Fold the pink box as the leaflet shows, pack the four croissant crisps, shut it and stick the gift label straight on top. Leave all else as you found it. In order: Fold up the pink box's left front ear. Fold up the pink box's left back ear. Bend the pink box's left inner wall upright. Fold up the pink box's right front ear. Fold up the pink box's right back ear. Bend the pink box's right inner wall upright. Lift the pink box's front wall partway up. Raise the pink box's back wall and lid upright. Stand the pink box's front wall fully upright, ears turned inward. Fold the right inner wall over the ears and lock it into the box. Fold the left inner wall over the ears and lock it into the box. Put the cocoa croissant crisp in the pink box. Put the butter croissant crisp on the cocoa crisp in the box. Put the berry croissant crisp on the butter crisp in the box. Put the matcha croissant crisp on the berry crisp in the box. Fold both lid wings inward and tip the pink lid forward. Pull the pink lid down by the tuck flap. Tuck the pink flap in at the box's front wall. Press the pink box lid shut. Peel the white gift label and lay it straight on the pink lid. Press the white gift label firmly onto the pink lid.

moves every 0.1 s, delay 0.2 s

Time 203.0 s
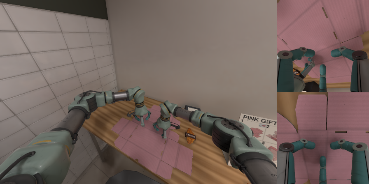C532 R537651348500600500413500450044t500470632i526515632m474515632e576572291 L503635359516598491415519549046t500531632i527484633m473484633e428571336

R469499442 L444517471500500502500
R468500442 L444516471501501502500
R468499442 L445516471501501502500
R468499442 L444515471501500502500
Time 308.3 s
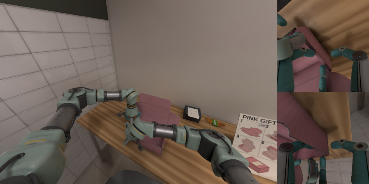C532 R482639340474586544404474493046t500469633i527515632m472516632e564586292 L485636363500600500413500550047t500531633i527485631m472484631e421564336

Rm505499500
Rm505498500 Li499498504
Li500497505m500499504
Rm505498501
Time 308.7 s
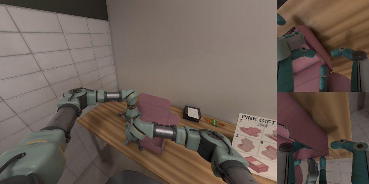C532 R482640341474586544404474493047t500469633i527515632m472516632e564586293 L486637364501600501413500550045t500531633i527486630m473485630e421565337

Li500497506m499499505
Rm506498501 Li500496506m499498505
Lm499498505
Li500495506
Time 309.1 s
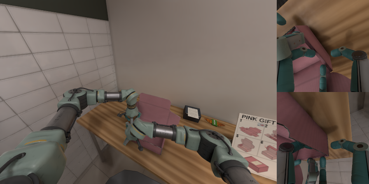C532 R482640341474586544404474493047t500469633i527515632m472516632e564586293 L486637364501600501414501550045t500531633i527486630m473486631e421565337

R501503498m506498500 L498511499m499497505
R500495497 L498505499i501494506
R499484494 L498498499i501494506m498497505
R501476489e504480505 L495492500
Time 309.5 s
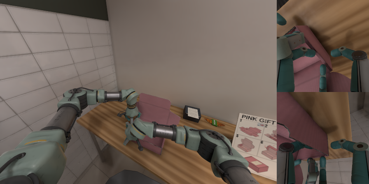C532 R482640341474586544404474493046t500469633i527515632m472516633e564586293 L486636364501600500413501550045t500531633i527486631m474485632e422565337

R506472485m500500499 L491488502500499500500i501495504
R515477480m497501500 L488492501497499495500
R523482478m496501500 L486497500494500489500i501501499m499501499
R536488481496504502500 L484504499491500484500i500504496m501502497
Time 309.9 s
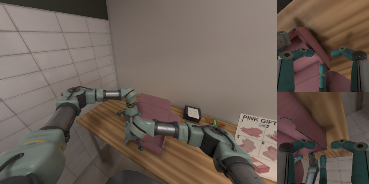C532 R483633336475586543403475494043t500469633i527515632m477514632e565581292 L484634364500600500413501550049t500531633i527480637m472482636e421563335

R548493486492508504500 L483508499490500481500m501502496
R558498490489511506500 L483510500490500480500
R563500491488512507500e555505475 L485513499490500481500i500501499
R564500491488513507500 L491526499493500487500
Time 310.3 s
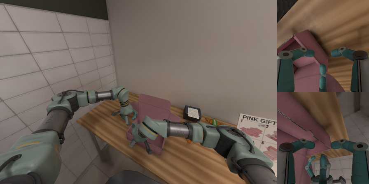C532 R495629331475588540404472500045t500469633i527515632m474515633e576579291 L479636364518598489415521549046t500531633i527484634m473484633e412566332

R564498490488513507500 L498540497496500493500
R563498490488513506500 L502537497
R563499491488513506500 L502523497
R562501491488512506500
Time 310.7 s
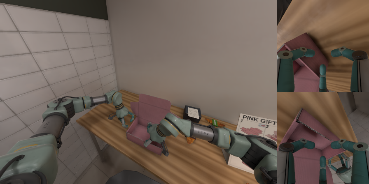C532 R516630327472591532408465518045t500469633i527515632m474515633e594580281 L476645364532593481419537546046t500531633i527484633m473485633e406574328

R560505491488512507500
R556516491489511506500
R550529492490510505500
R533545495493507503500
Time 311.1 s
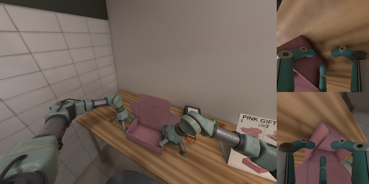C532 R536631324469592523415462536045t500469633i527515632m474515633e609582269 L476649363532593481420537546046t500531633i527484633m473485633e406577328

R516553498
R502543500
R499524500
hold
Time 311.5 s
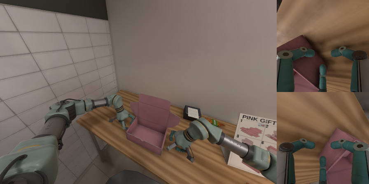C532 R547645323467593518419462546045t500469633i527515632m474515633e614589260 L476649363532593482419537546046t500531633i527484633m473485633e406577328

hold
hold
hold
R500499499
hold
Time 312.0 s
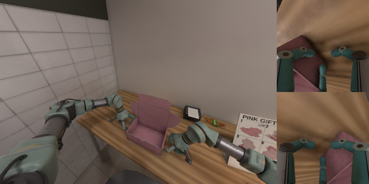C532 R547649323468593518419463546045t500469633i527515632m474515633e613592259 L476649363532593482420537546046t500531633i527484633m473485633e406577328

L500498498
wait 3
R499498504500499500500 L501499498500498500500
R497498509500497500500 L503499496500496500500
R494498513500496500500 L505499494500495500500
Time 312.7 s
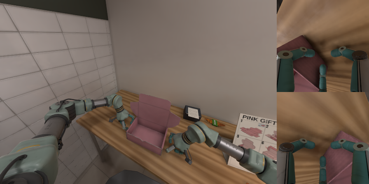C532 R546649323468593518419463546045t500469633i527515632m474515633e612592259 L476649363532593482419537546046t500531633i527484633m473485633e406577328

R494499514500495500500 L506498493500495500500
R499499517500492500500 L504498490500492500500
R506499520500488501500 L501498487500488500500
R512498524501485501500 L499498483500485500500e485499492
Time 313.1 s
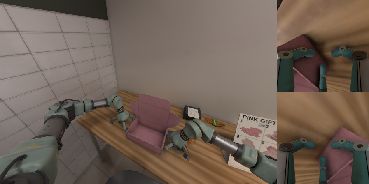C532 R545649328467593517417463542045t500469633i527515632m474515633e610592263 L478649362533593483417537542046t500531633i527484633m473485633e406577327

R512498525501483500500 L499498482500483500500
R511499526501483500500i500501500m500502500 L499499482500483500500
R510499524500483499500 L500498483500483500500
R507499517500488500500 L501499487
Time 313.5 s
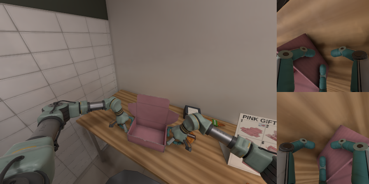C532 R548649336464593511412462527045t500469633i527515632m473514633e607589268 L477649357535593489411537527046t500531633i527485633m473485633e401577325

R505498508m499502500 L501498492500494500500i500498500
R507499500 L496499498
R512496497 L490496500
R516482496 L485483501
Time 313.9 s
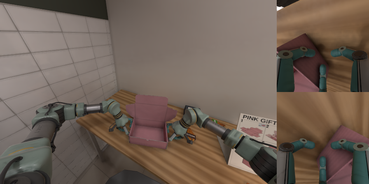C532 R550649341463593506409462516046t500469633i527516632m473515632e602586273 L477649354537593493409537516046t500531633i527485633m473485632e397577322

R518466496m500499500 L483466501i500501500
R517454496 L483453501i500501500
R518450495 L483449501
R517449496 L484449501
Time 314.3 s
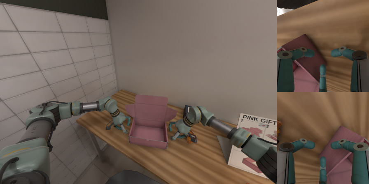C532 R555643340463593506409462515046t500469633i527516632m473516632e605583272 L472643354537593494408537516046t500531633i527484633m473485632e393575320

R517452496 L484452501500500500500
R512465497 L489465501
hold
hold
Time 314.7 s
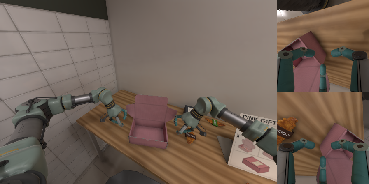C532 R561627340463593506409462516046t500469633i527516632m473516632e610573271 L467626355537593494408537516046t500531633i527485633m473485632e388567318

hold
hold
L501498498
Lt500502502i502499502m498499502
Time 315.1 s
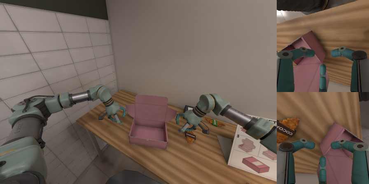C532 R562624339463593506409462516046t500469633i527516632m473516632e611570270 L466624356537593494409537516046t500531633i527485633m473485632e387565317

Lt500512510i511494510m489493510
Lt500528515i527484515m473484515
Lt500540512i536479512m464479512
Lt500538504i532481504m468481504
Li520488499m480488499
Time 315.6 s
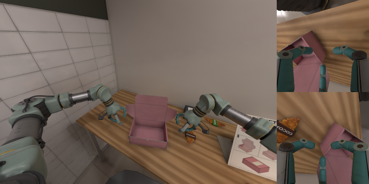C532 R562624339463593506409462515046t500469633i527516632m473516632e611570270 L466624356537593494409537516071t500543643i538478643m462478642e387565317

Lt500511498
hold
hold
Rt500498502i502501502m499501502
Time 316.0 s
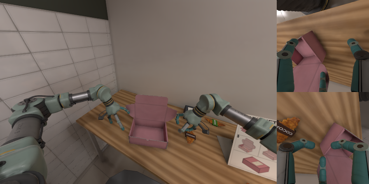C532 R562624339463593506409462516046t500469633i527516632m473516632e611570270 L466624356537593494409537516142t500580647i569460647m431460647e387565317

Rt500487509i511506510m489506510
Rt500469515i527515516m473516516
Rt500459512i536521512m464521512
Rt500462504i532519504m468519504
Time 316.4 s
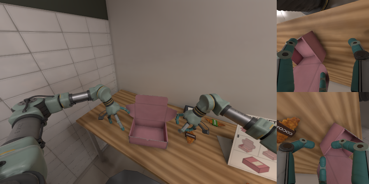C532 R562624339463593506409462516052t500466636i530517635m470517636e611570270 L466624356537593494408537516142t500582647i571459647m430459646e387565317

Ri520512499m480511499
Rm491505498
hold
hold
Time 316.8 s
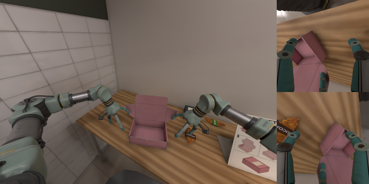C532 R562624339463593506409462516141t500421647i567539647m432539647e611570270 L466624356537593494409537516142t500582647i571459647m430459646e387565317

R513495486499504495500t500512500i493495500m507496500
R525492476497508490500t500514500i490494500m510494500
R536493477496511485500i491494500m510494500
R538497489495512484500t500507500i491495500m509495500
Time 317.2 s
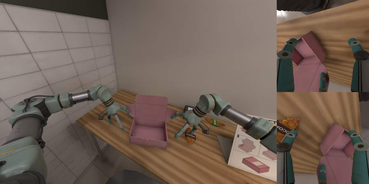C532 R562624339464593506408463516142t500421647i569540647m431540647e611570270 L466624356537593494409537516142t500582647i571459647m430459646e387565317

R537504509495512484500t500505500i491495500m510495500
R537509525495512484500t500505500i491495500m510495500
R536512535495512484500t500505500i491495500m509495500
R535512536495511485500t500506500i497498500m503498500
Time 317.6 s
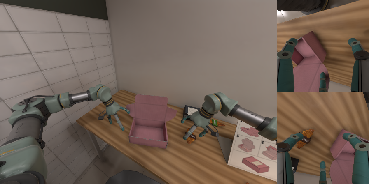C532 R575623335481598505407480530114t500435647i557533647m444532647e615564267 L466623356537593494408537516142t500582647i571459647m429459646e387565318

R524508524497508489500t500507500i497498500m503498500
R513503511t500500501i495497500m505497500
Rt500511500i479488497m521488497
Rt500502500i499500500m500500499
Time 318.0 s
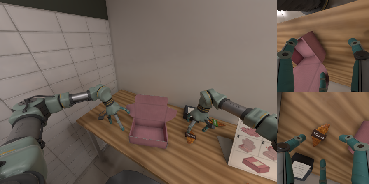C532 R587627345498600500409498542099t500442647i550529647m451528647e605561276 L466624355537593494408537516142t500582647i571459647m429459646e387565317

Rt500511499i491495499m508495499
Rt500497500i510506501m489506501
Rt500497500
Rt500495500
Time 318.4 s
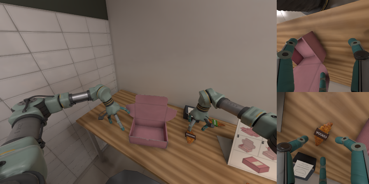C532 R588628346500600500410500544080t500447647i540523647m461523646e604561277 L466623355537593494408537516142t500582647i571459647m429459646e387565317

R499500499
hold
hold
hold
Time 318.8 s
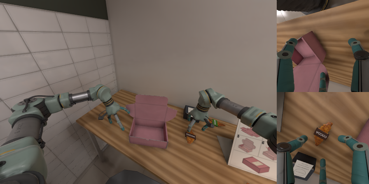C532 R588628346500600500410500543093t500445647i547527647m453527647e604561277 L466624356537593494409537516142t500582647i571459647m429459646e387565317

R501499498500492500500
R501500498500484500500
R501501498500477500500
R501501498500475500500
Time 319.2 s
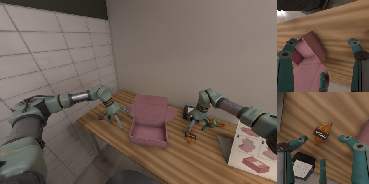C532 R588628346500600500408500540094t500445647i548528647m452527647e604562277 L466624355537593494409537516142t500582647i571459647m429459646e387565317

R501501498500475500500
R501501498500475500500
R501501498500475500500
R501501498500475500500
